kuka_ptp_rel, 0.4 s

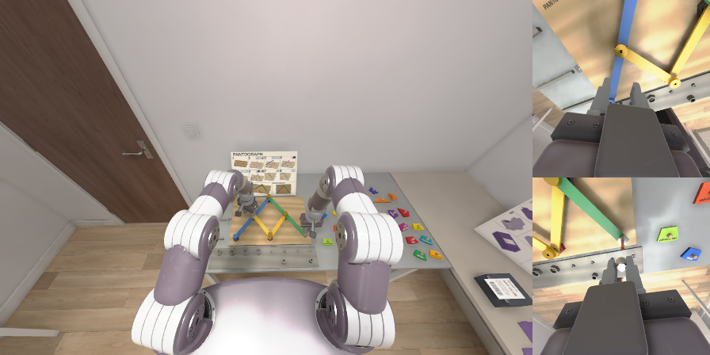R joints 4 40 47 79 1 14 -6, 424 -215 134, 0 0 -100, 1 -100 0, 19. L joints -13 62 25 61 0 31 -22, 526 83 130, 1 0 -100, -57 -82 0, 37. Torso joints 886. Base. Camera 23 -2 969, 67 -1 -74, -2 -100 0

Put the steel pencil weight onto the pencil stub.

R: PTP_REL {A1 0.46, A2 0.70, A3 -1.45, A4 -1.50, A5 -0.09, A6 2.22, A7 -0.36}
R: GRIP(0.0)
L: PTP_REL {A1 -0.02, A2 -0.14, A3 0.08, A4 0.16, A5 -0.02, A6 -0.13, A7 0.04}
